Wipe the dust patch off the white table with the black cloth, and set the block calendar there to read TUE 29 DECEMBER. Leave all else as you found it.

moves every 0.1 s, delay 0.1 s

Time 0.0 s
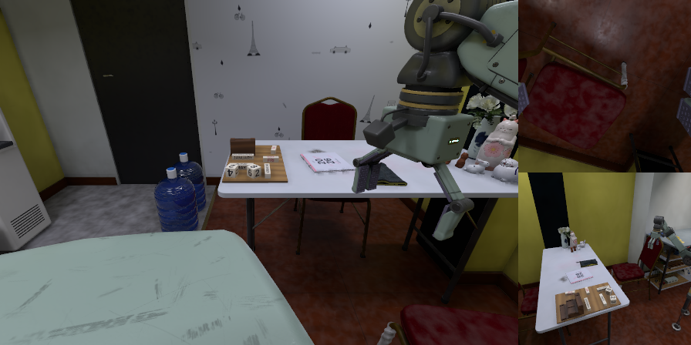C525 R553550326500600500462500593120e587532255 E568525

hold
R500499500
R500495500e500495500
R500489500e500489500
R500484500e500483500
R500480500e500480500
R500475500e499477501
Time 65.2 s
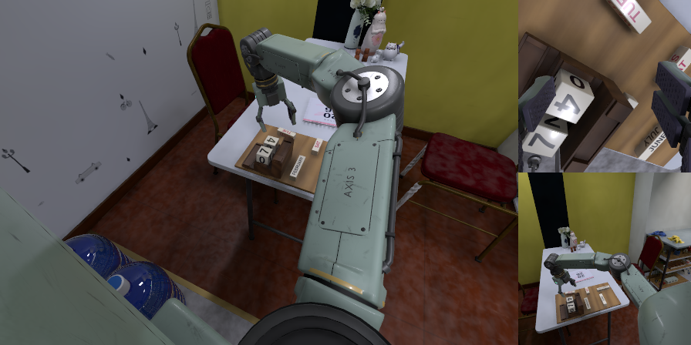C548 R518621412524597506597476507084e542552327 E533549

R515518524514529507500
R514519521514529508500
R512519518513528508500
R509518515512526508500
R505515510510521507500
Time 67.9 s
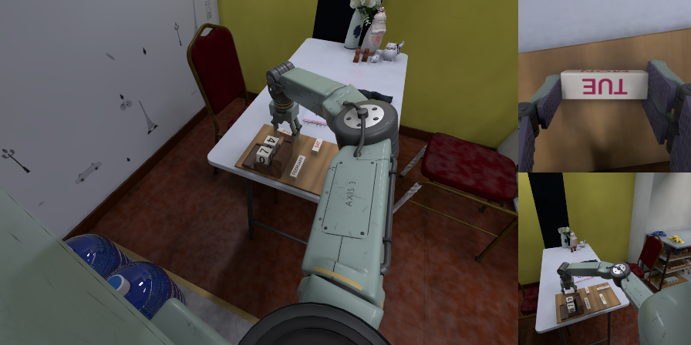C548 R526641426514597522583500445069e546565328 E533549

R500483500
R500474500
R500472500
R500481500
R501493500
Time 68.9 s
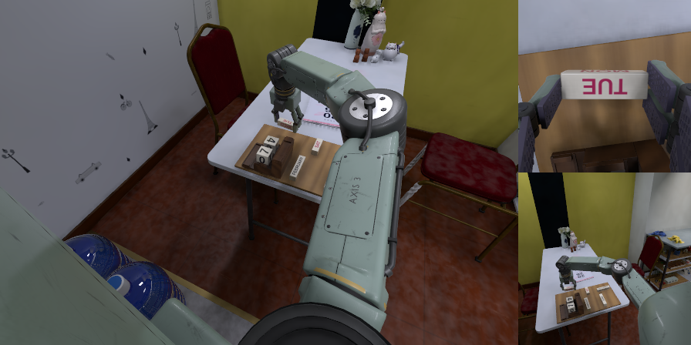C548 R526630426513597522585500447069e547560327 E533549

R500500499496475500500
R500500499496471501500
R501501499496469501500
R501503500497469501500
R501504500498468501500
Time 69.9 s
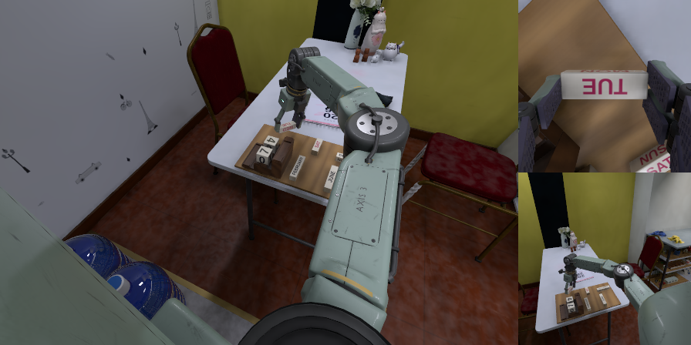C548 R527633425488598514584502554069e550569327 E533549

R501506500503468502500
R500506499503469503500
R500505499504472503500
R500506500504476502500
R501509500502486501500
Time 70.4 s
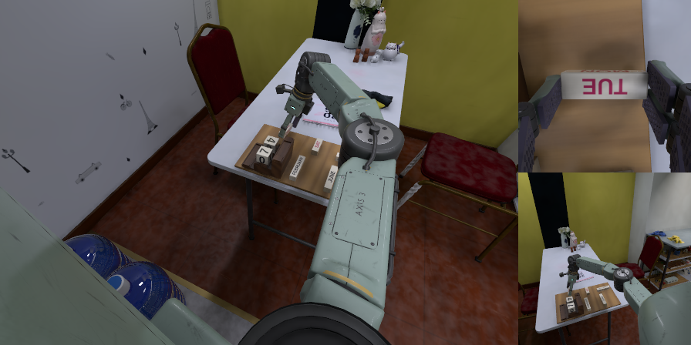C548 R527636425478597512549501587069e550573327 E533549

R500512500
R500508500500499500500
hold
hold
hold
R501504500
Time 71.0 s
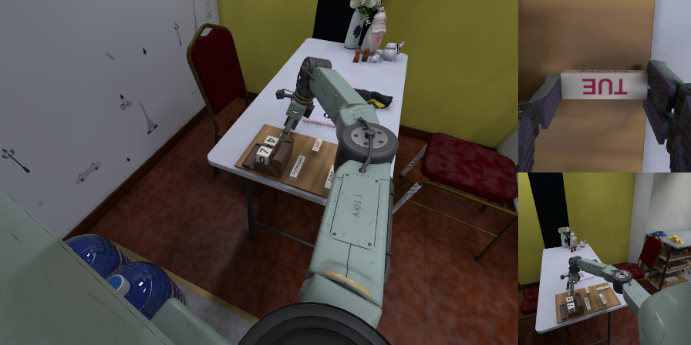C548 R527639425476597511541500591069e549576328 E533549

R502507500
R501506500
R498502501
hold
hold
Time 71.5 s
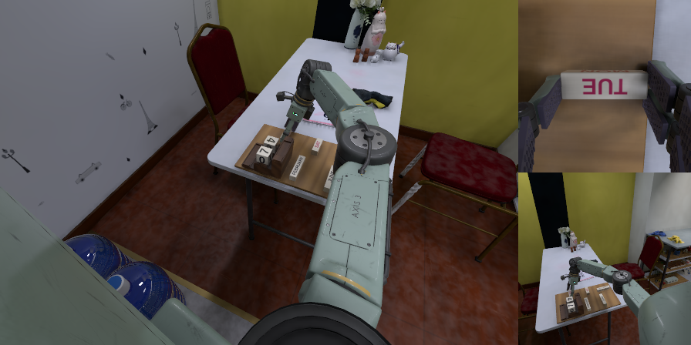C548 R527641425476597511541500591069e548577328 E533549

hold
R500501500500500500512
hold
hold
hold
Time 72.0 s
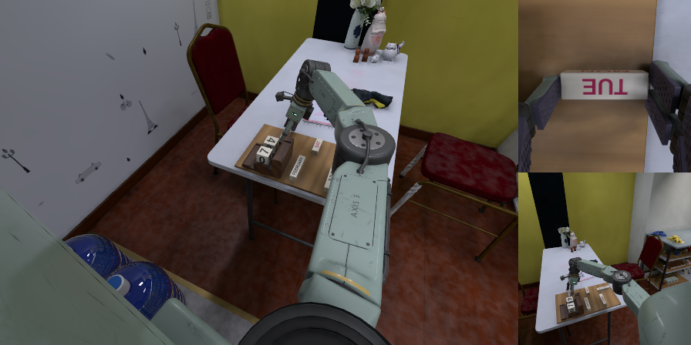C548 R527642425476597511541500591077e548577328 E533549

R500498500
R500488500
R501478500501500502503
R503480499505500510500
R506487497508500520500
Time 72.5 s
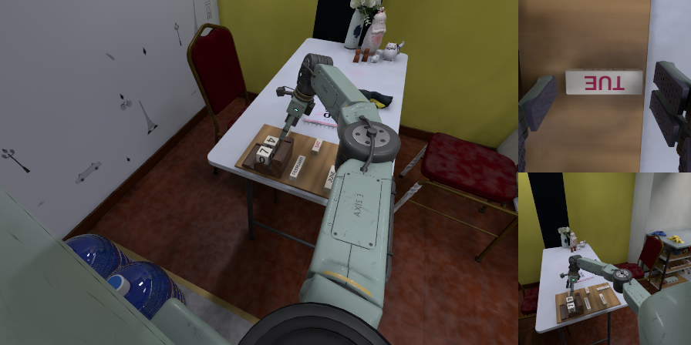C548 R527636425474596512541500591082e549575328 E533549

R509494496510500525500
R510497495512500528500
R510499495513500528500
R511501495512500527500
R508503497510500524500
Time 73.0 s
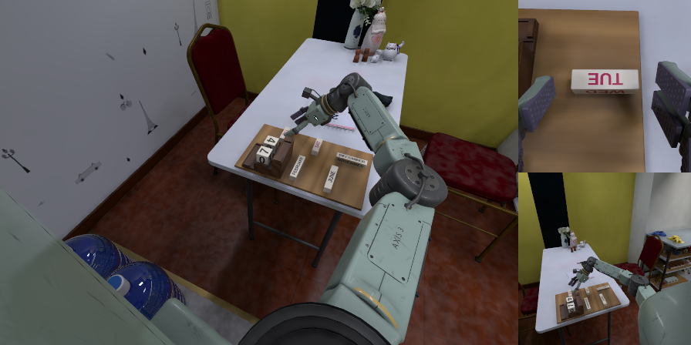C548 R532633422435570529541500591084e567587315 E533549

R505504498508500520500
R502504499505500512500
R501502499502500504500
hold
hold
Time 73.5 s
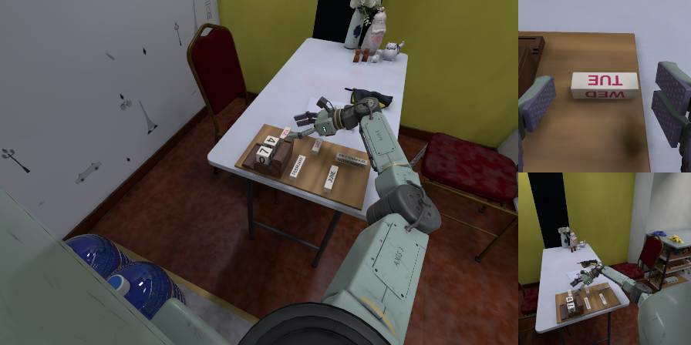C548 R534634422421550535541500591084e569599310 E533549

R493508503
R487515505
R486516505
R492511504
R496506502
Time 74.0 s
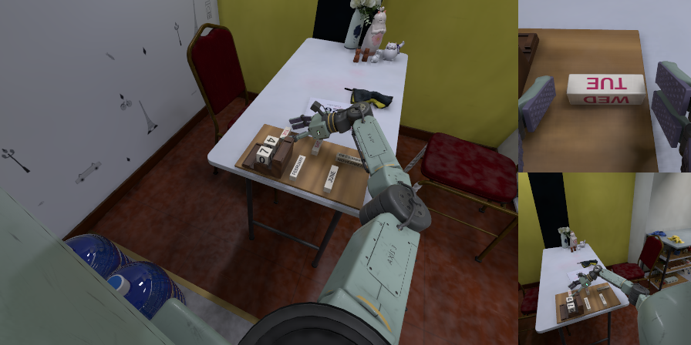C548 R530639423421550535541500591084e567601312 E533549

hold
hold
R500500500500500500477
hold
hold
